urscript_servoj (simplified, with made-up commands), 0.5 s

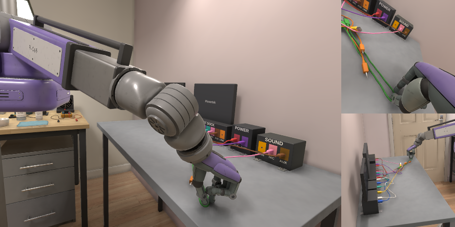R joints 53 73 106 38 -60 -68, 497 -410 14, 0 10 -99, 100 2 0, 0, tips 15 39 122, 17 56 121, 6 37 87, -9 32 78, -18 32 70. Torso joints 682. Base. Camera 285 -716 248, 35 93 -14, 94 -34 5
servoj([0.9263, 1.2768, 0.106, 0.6683, -1.0466, -1.1924])
rq_move(255)
set_thumb([0.015, 0.039, 0.122])
set_index([0.017, 0.056, 0.121])
set_middle([0.006, 0.037, 0.087])
set_ring([-0.009, 0.032, 0.078])
set_little([-0.018, 0.032, 0.070])
set_torso([0.682])
set_base([0.000, 0.000, 0.0000])

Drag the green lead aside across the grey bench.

servoj([0.9408, 1.2811, 0.116, 0.6689, -1.0572, -1.2036])
set_thumb([0.011, 0.037, 0.122])
set_index([0.016, 0.057, 0.121])
set_middle([0.006, 0.036, 0.087])
set_ring([-0.009, 0.031, 0.077])
set_base([0.000, 0.000, 0.0001])
